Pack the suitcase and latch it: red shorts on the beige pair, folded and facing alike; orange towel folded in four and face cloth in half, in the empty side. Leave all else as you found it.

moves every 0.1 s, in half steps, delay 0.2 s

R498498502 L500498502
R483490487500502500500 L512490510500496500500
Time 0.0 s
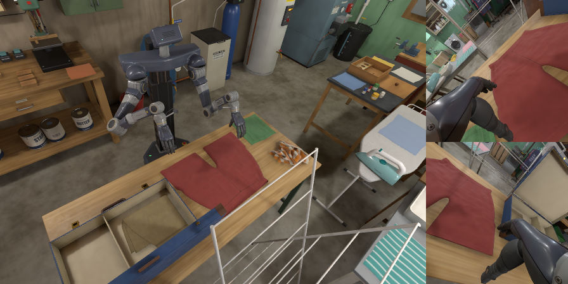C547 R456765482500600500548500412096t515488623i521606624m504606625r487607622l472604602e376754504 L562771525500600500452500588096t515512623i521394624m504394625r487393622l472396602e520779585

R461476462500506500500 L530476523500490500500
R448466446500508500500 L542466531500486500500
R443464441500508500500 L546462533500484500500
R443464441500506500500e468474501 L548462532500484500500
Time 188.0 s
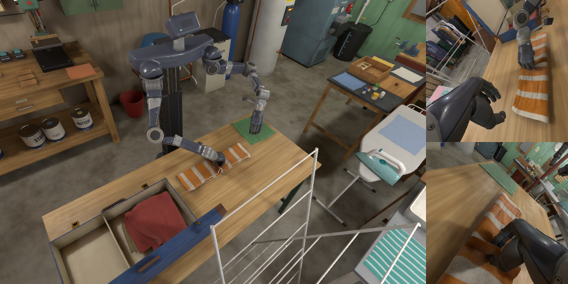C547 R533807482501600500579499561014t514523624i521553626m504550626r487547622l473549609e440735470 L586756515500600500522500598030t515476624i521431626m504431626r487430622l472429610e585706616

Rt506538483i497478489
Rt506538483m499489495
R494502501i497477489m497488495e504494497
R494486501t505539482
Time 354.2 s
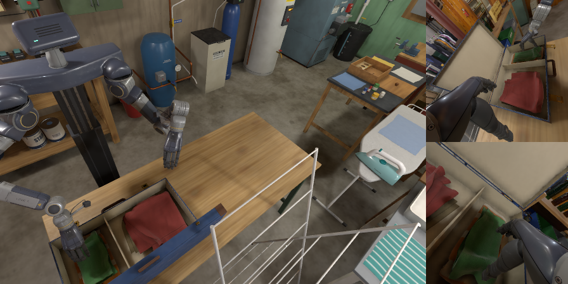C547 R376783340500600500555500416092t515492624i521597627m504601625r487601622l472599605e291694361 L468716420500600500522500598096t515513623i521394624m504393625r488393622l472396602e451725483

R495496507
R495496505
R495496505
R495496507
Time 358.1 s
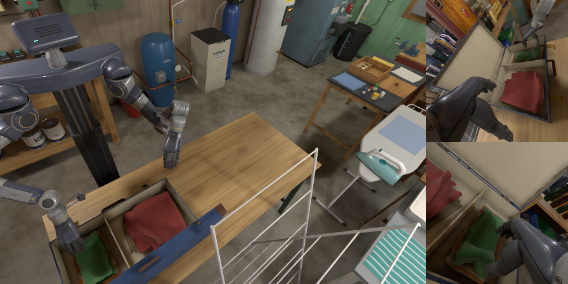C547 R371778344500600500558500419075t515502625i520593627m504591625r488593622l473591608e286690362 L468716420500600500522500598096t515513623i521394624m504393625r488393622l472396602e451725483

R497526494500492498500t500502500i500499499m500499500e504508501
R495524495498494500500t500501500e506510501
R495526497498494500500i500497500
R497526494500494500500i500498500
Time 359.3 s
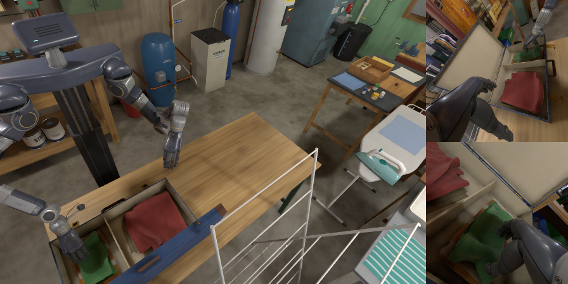C547 R371794340500600500567500426071t515504624i521590625m504590625r488591622l472591608e289696363 L468716420500600500522500598096t515513623i521394624m504393625r488393622l472396602e451725483

R502512498
R502512500
R500512500
R500514500
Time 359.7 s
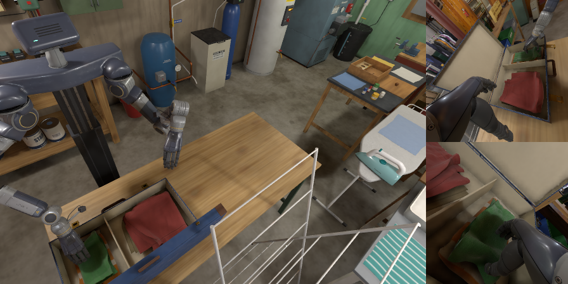C547 R371797340500600500567500426071t515504624i521590625m504590625r488591622l472591608e290699364 L468716420500600500522500598096t515513623i521394624m504393625r488393622l472396602e451725483

R502514500
R502512498
hold
hold
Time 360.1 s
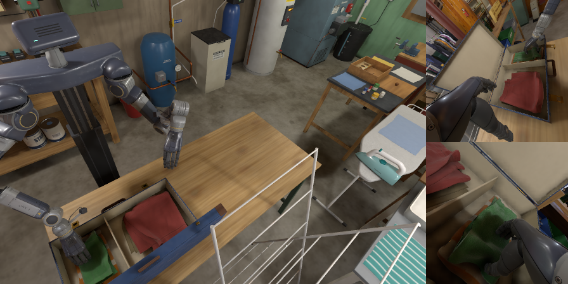C547 R371800339500600500567500426070t515504624i521590625m504589625r488591622l472591608e291702365 L468716420500600500522500598096t515513623i521394624m504393625r488393622l472396602e451725483

hold
Ri501501500
Rt501500500m500502500
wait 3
Ri500501500
Rt501498500i500504500m500505500r500503500l500503499
R500502500t501488500i500514499m500515500r500511500l500508496
R502502498t501481497i500518498m501523499r500516500l500510495
Rt500481495i500517496m501522498r500514499
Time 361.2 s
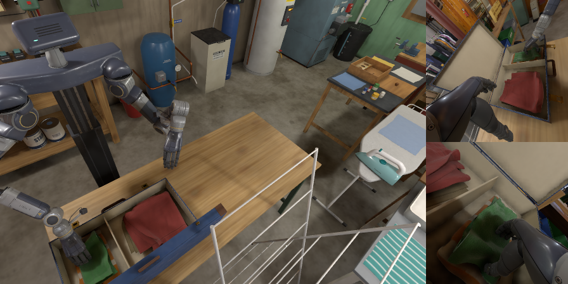C547 R371801339500600500567500426071t515503624i521590625m504590625r488591622l472592608e291702365 L468716420500600500522500598096t515513623i521394624m504393625r488393622l472396602e451725483

R502500498t500487495i500511496m501516498r500509499
R504500497t500494497m500508498r500505499l499506497
Rt499502502i500504498m500503500l499506497
R502500500t499506503m499499500
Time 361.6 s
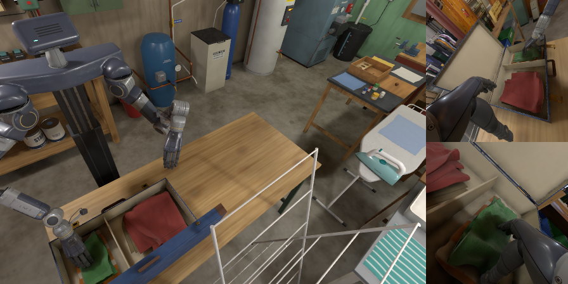C547 R372801338500600500567500426096t516483621i521607624m505614624r488607622l473598605e292702365 L468716420500600500522500598096t515513623i521394624m504393625r488393622l472396602e451725483

R502500498m499497501
R502502498m499496500e511494492
R502502498i500504498m499495501r500499500
R502500498m500495501
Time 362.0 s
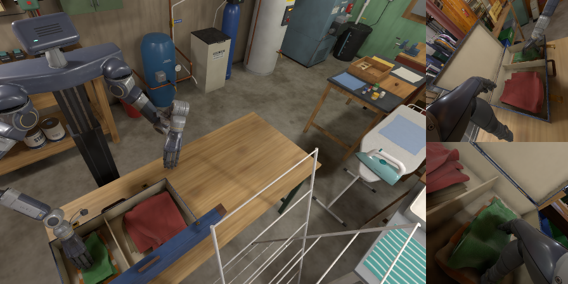C547 R373801338500600500567500426096t515486622i521607624m504614624r488609621l472604602e293702364 L468716420500600500522500598096t515513623i521394624m504393625r488393622l472396602e451725483

R502500498i501504498m500494501r500499500
Rt501501501i501504498m500494501r500499500
hold
Rm499495501
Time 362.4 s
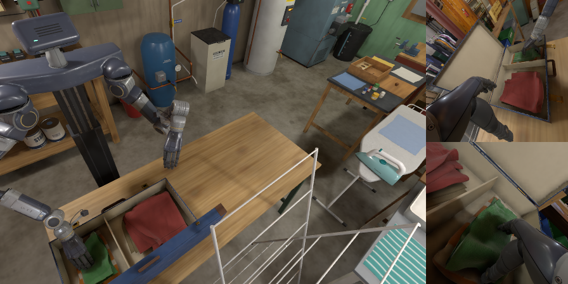C547 R373801337500600500567500426096t515487623i521606624m504610625r488608621l472604602e294701363 L468716420500600500522500598096t515513623i521394624m504393625r488393622l472396602e451725483

R500500500t500502500r499499500
hold
Rt500501500m500496501
Rr500501500
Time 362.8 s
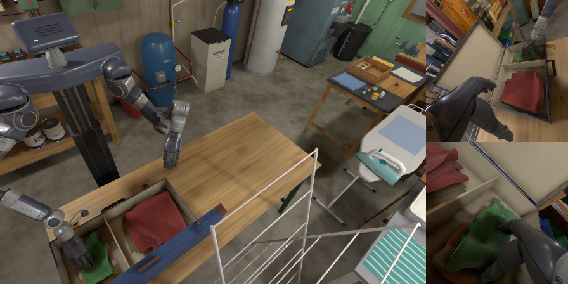C547 R373801337500600500567500426096t515488623i521605624m504607625r488607621l472604602e294701363 L468716420500600500522500598096t515513623i521394624m504393625r488393622l472396602e451725483

hold
Rt500501500
Rt500502500
hold
Rt500502500
Rt500502501r500499500
Rt500502501
Rt500503501
hold
Rt500501500
